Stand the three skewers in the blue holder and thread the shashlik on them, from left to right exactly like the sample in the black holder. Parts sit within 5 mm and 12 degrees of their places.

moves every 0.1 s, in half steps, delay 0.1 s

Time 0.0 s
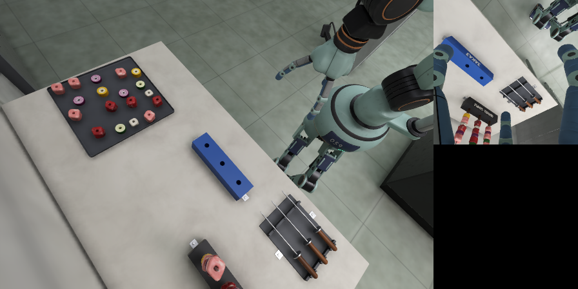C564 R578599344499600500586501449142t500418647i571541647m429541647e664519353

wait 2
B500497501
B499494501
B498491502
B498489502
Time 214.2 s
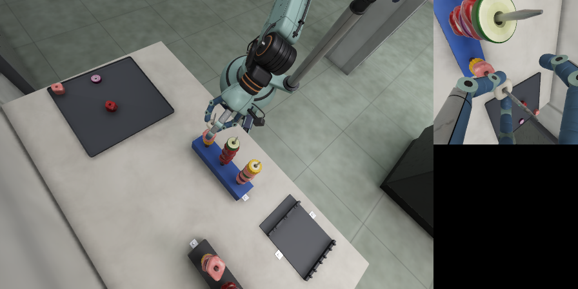C564 R521633327456582463411456507052t500492647i550529647m469519648e574560431

R500544500
R500522500
hold
hold
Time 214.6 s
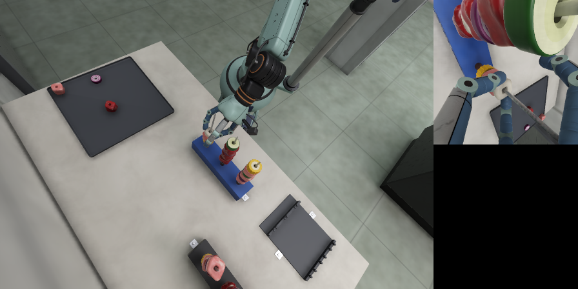C564 R521643327456582463411456507052t500492646i550529647m469519648e573561427

hold
Rt500495500m492505500
Rt500494499m490506501
Rm490506501
Rt500497500m489506500
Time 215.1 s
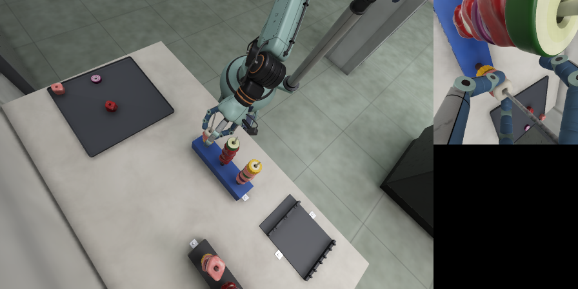C564 R521643327456582463411456507058t500489646i550529647m464522648e573561427

Rt500500501m492504499
Rt500502501m494503498
Rm495502498
hold
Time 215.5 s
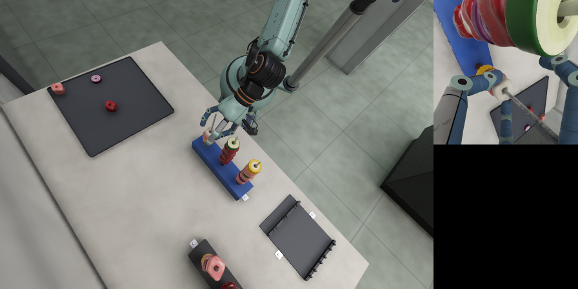C564 R521643327456582463411456507067t500487646i550529647m453528648e573561427

hold
hold
hold
R521492517
R541476535
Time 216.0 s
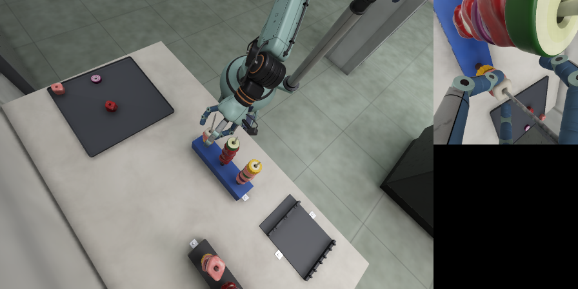C564 R521643327456582463411456507069t500489646i550529647m450529647e573561427

R546438539
R539402534
R528380534505498497500
R510380537511496491500
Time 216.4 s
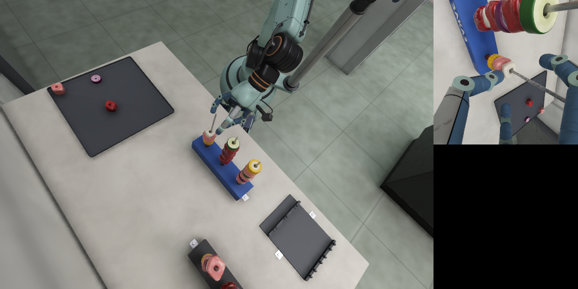C564 R530631334456582463411455507069t500489646i550529647m450529647e575560441

R471410536522494478500
R433444533533488466500
R410470527538484463500
R399484525538484463500
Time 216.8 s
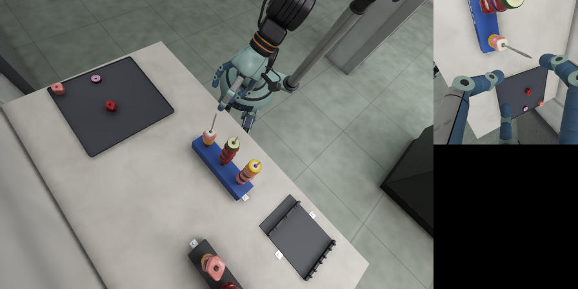C564 R525612343470592474405468497069t500489646i550529647m450529647e580560438

R387498532536482464500
R377514536531480467500
R375530543521478477500
R377546546509478484500
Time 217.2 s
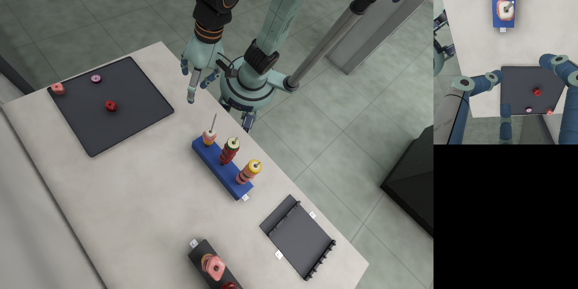C564 R502611350497600497402497479069t500489646i550529647m450529647e565564412

R385560548495478496500
R388572548484478506500
R398580549476478511500
R402584548470480516500
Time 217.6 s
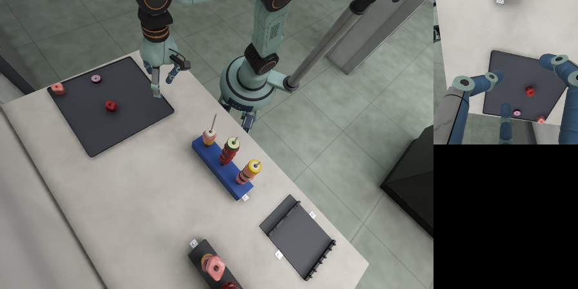C564 R477624360504600496407502462069t500489646i550529647m450529647e550569406

R404586547466480518500
R404586547466480518500
R401588547466480518500
R400590548466480518500
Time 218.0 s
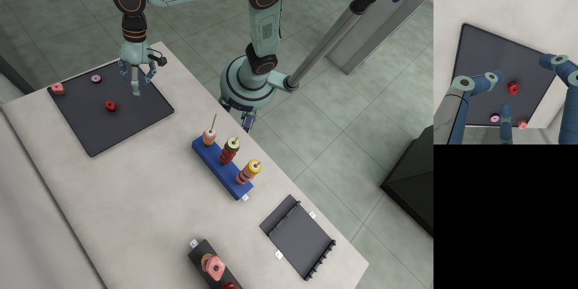C564 R456641369496596472415482450069t500489646i550529647m450529647e542571409

R407582545468482517500
R417574541470484516500
R437556532477488513500
R457540522485492510500
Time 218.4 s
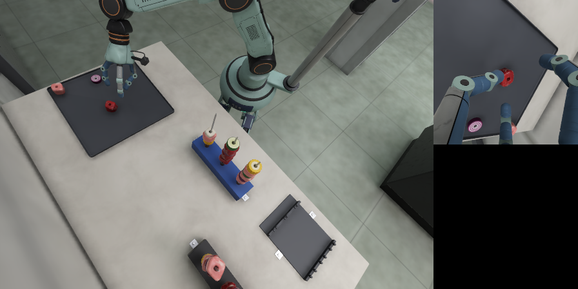C564 R436659378492586450426461445069t500489646i550529647m450529647e524579414

R478520510492496506500
hold
hold
R502500499
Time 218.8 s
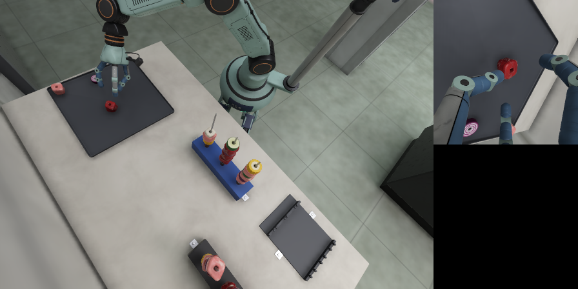C564 R430664381491582443430454445069t500489646i550529647m450529647e518584417

hold
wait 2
R502502499
hold
hold
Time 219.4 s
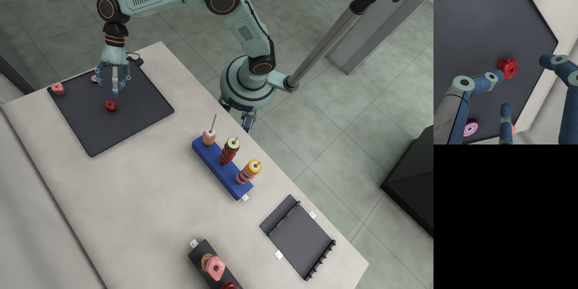C564 R430664381491582443430454446069t500489646i550529647m450529647e518583416

hold
R494508470500502500500
R489518445500504500500
R488536438500504500500
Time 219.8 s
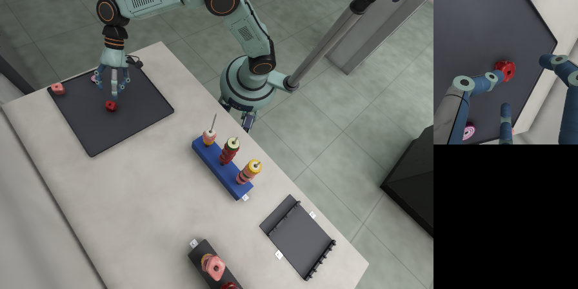C564 R430666377490582443429454446069t500489646i550529647m450529647e518584416

R489550452500504500500
R492550474
R497538492
R500520500
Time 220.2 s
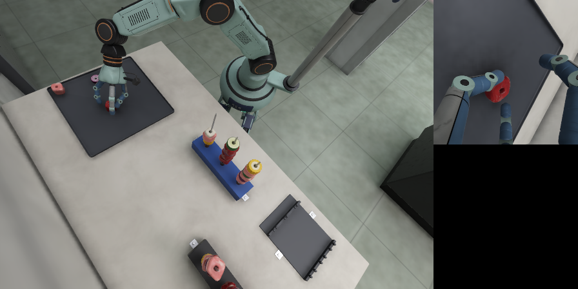C564 R428675368489582444428455448069t500489646i550529647m450529647e514588411

hold
R500500500
hold
Rt500503500m508495500
Rm510494500
Rt500503500m510494500
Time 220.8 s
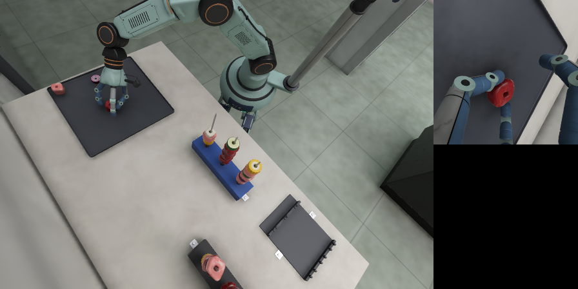C564 R428677368489582444428455448065t500490646i550529647m454527647e514589411

Rm509495500
Rm508495500
Rm509494499
Rt500502500m510494499
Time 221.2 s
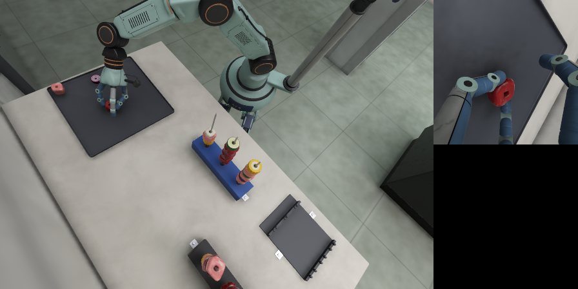C564 R428677368489582444428454448058t500491647i550529647m461523647e514589411

Rt500503499m509494498
Rt500504499
Rt500505498
Rt500506497
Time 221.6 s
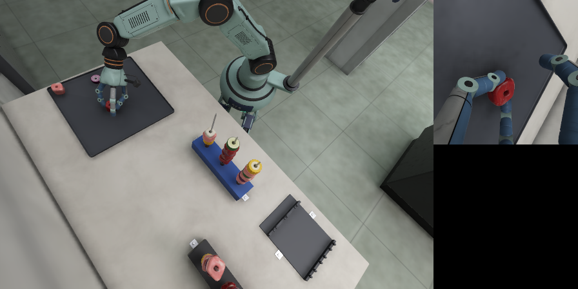C564 R428677368489582444428454448057t500491648i550529647m463522647e514589411

hold
hold
R500472500
R506442498
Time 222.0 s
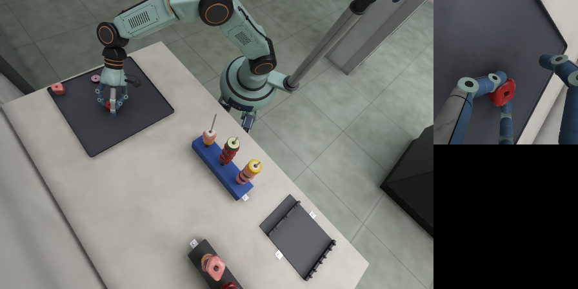C564 R428677368489582444428455448057t500492647i550529647m462523647e514589411

R528420488504508495500
R553410474509514489500
R577412461514520486500
R593420455517526482500
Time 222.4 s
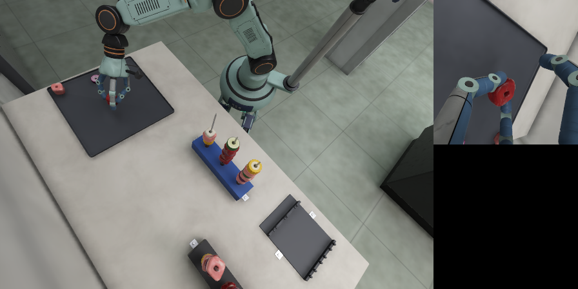C564 R436659365489585448422460451057t500493647i550529647m462523647e523582410

R600424452516528480500
R599426453516528480500
R600426452517528482500
R602426451515526483500
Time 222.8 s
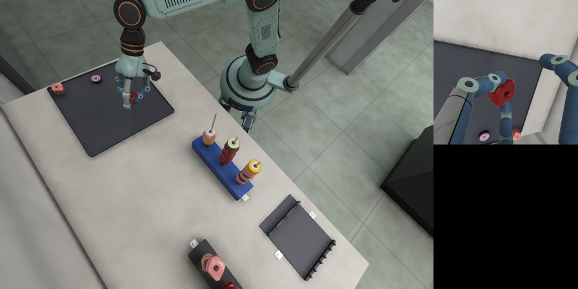C564 R457643355491591460409477466057t500493647i550529647m462523647e542572408

R601428454509524489500
R604430457507524496500
R609432458504524502500
R612434459498522508500
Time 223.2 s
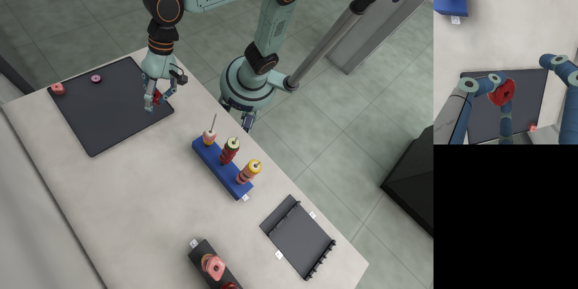C564 R480627345489594468403483482057t500493647i550529647m462523647e558566410

R611438462494518516500
R611442464493516522500
R609446468490514528500
R598454471488512529500
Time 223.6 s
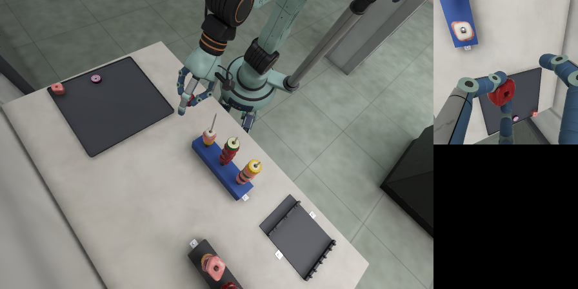C564 R504614337472590467405469496057t500493647i550529647m462523647e576561422

R575464479491510523500
R548476485493506514500
R523490492
R508498497498500501500
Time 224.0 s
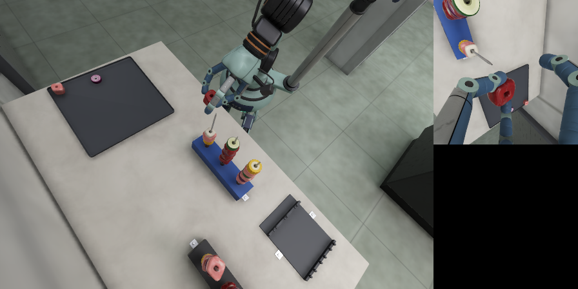C564 R518606333456582463411455504057t500493647i550529647m462523647e578560436

hold
hold
R509502482
R519506463
R517516464
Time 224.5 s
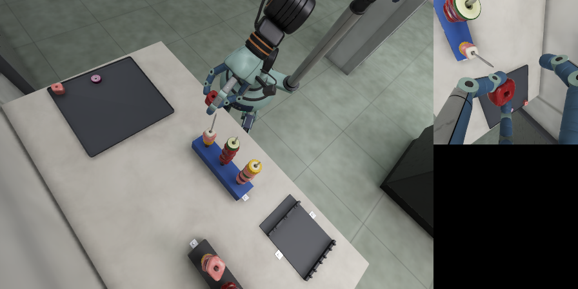C564 R519606331456582463411455505057t500493647i550529647m462523647e577560436

R510524479
R504534492
R502546499
R500564500
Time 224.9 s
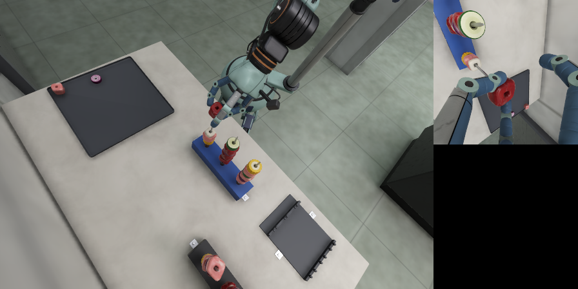C564 R521612326456582463411455505057t500493647i550529647m462523647e575560433

R500580500
R500586500
R498580501
R498558501
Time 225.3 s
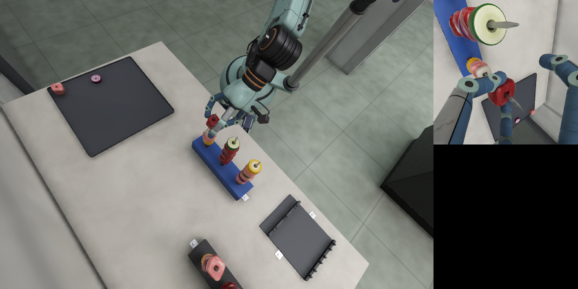C564 R521628326456582463411455504057t500493647i550529647m462523647e574560431

R500538500
R500520500
hold
hold
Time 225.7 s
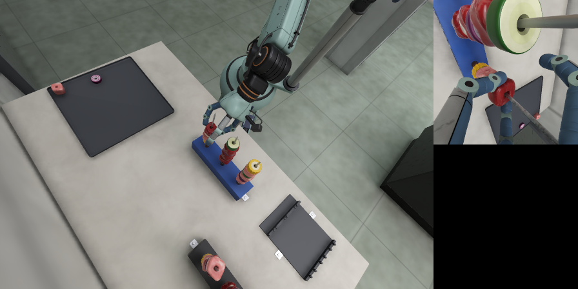C564 R521637326457582463411455504057t500493646i550529647m462523647e574561429

hold
Rt500495500m490506500
Rt500494499
Rm490506500
R500500500500502500500t500497500m490506499
